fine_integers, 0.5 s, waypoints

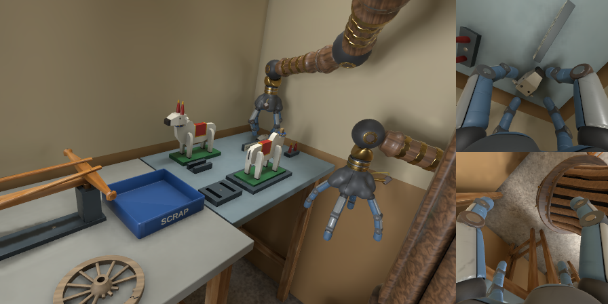R 339 58 787, 0 -1 -100, -79 62 0, 195, tips 0 -110 179, 109 0 179, 0 109 179, -109 0 179. L 850 261 878, 0 0 -100, -51 86 0, 84, tips 0 52 179, 52 0 179, 0 -52 179, -51 0 179. Base. Camera -377 456 1273, 92 -3 -39, 2 -99 11
33909,5811,78690,13713,-28245,90,19540,0,-10961,17892,10937,2,17899,3,10940,17898,-10939,2,17899,84957,26138,87850,-8373,30238,-50,8390,0,5171,17898,5159,9,17885,-24,-5179,17906,-5148,-27,17894,0,0,0

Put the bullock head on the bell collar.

33924,5806,78681,13709,-28236,93,19540,0,-10955,17894,10935,2,17900,3,10935,17900,-10935,2,17900,84883,26089,84576,-8376,30237,-57,8352,0,5146,17891,5171,9,17879,-24,-5190,17900,-5158,-27,17888,-4,8,-3
